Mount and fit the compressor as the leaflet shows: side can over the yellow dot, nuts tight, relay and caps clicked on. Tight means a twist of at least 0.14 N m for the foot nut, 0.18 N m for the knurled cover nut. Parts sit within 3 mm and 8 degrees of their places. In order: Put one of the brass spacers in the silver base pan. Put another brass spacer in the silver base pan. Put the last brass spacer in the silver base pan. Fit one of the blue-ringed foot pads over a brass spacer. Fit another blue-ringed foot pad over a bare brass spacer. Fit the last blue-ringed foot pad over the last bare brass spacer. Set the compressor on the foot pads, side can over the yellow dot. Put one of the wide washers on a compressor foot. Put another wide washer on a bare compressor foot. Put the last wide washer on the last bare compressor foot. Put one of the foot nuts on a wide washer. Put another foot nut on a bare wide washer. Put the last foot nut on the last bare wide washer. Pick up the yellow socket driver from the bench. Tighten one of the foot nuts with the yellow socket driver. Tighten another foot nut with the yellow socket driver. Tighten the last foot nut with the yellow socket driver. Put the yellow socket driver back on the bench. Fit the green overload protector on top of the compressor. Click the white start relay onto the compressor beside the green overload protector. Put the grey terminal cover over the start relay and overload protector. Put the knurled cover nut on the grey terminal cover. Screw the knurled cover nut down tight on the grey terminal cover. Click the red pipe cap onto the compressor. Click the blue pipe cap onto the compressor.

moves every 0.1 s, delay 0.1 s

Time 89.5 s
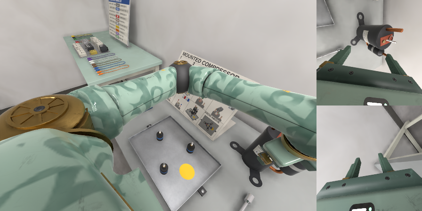C543 R650603190567568530426565519052e563575120 L579577291545585527583449522103e511545333 E554543

R502506506506513512500 L505487504492483502500
R502504505506512513500 L505487504492483502500
R502503504506512514500 L505488504492483501500e505486495
R502501504506511514500 L506488504492482501500e505488494
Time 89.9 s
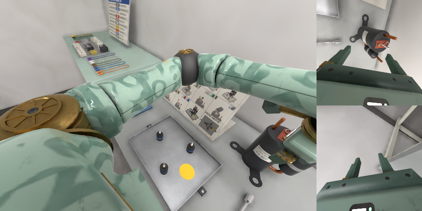C543 R652606193559577526421548538052e570575125 L581572292536589527576455548103e514537330 E554543

R501499504505510515500 L505489505492482500500
R501498504505510516500 L505490504493482500500
R501498505505510516500 L505491504493482500500
R501498506506510515500 L505492504494482500500
